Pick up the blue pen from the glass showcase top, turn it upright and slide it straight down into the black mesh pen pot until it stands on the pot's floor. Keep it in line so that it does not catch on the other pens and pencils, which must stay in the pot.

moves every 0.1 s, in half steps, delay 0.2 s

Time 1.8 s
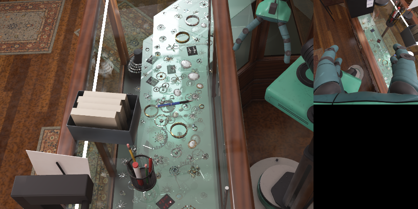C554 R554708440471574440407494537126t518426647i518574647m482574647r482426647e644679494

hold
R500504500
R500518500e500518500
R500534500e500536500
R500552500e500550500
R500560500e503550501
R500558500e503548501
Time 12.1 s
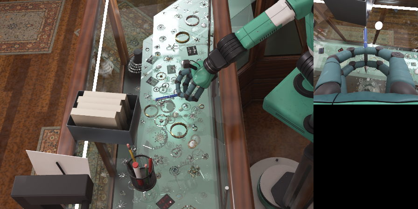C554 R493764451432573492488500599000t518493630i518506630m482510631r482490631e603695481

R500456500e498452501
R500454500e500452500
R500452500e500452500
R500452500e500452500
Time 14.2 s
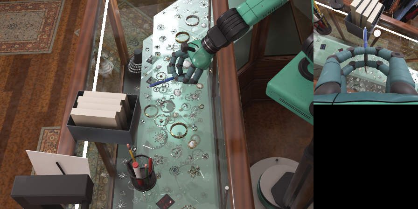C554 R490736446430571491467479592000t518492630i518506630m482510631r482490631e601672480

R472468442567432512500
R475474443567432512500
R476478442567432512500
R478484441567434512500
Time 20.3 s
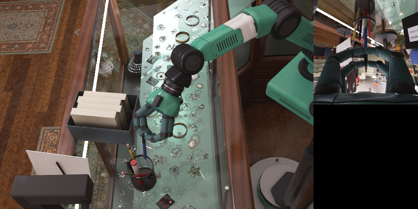C554 R468732387450563441577501436000t518492630i518506630m482510631r482490631e566695459

R498500501
hold
hold
R501506502499500503500
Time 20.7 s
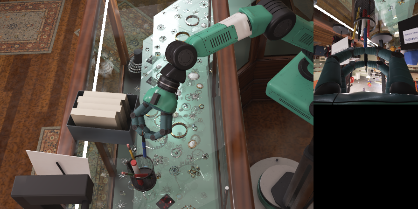C554 R467732388454563437582501442000t518492630i518506630m482510631r482490631e564696460

R501514502498500505500
R500530500498500505500
R498542496
R495554496
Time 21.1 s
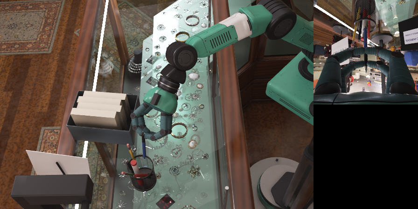C554 R467733388454562437582502442000t518492630i518506630m482510631r482490631e564696460

R494556494
R495554496
R495556496
R494556494
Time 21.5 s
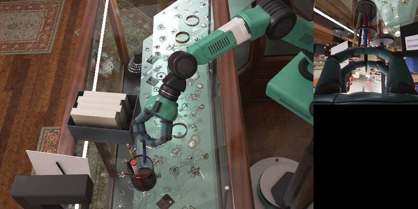C554 R467742387453561437582503442000t518492630i518506630m482510631r482490631e564696460

R494554494
R495546496
R496538497
R496530497
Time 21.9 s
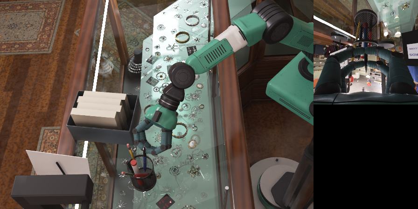C554 R466752386453561437582503442000t518492630i518506630m482510631r482490631e562699459

R498522496
R499514498
R500508500
R500504500
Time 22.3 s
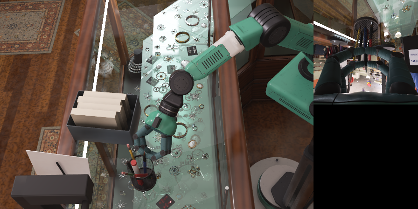C554 R465758386453561437582503442000t518492630i518506630m482510631r482490631e560701458

hold
hold
Ri500499499m500496498r500504498
Rt500497500i500503500m500500499r500500499
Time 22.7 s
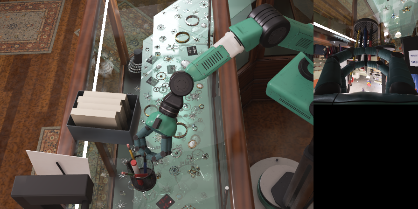C554 R465759386453561437581503442000t518492630i518506630m482510631r482490631e560701458

Rt500492501i500509501m500505500r500495500
Rt500491502i500511501m500507500r500493500
Rt500494500m500507500r500493500
Rm500504500r500496500
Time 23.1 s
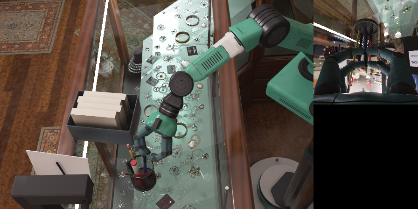C554 R465759385453561437582503442008t518487631i518511630m482512630r482488630e560701458

Rm500501500
hold
R500496500
R501486502
R502472504
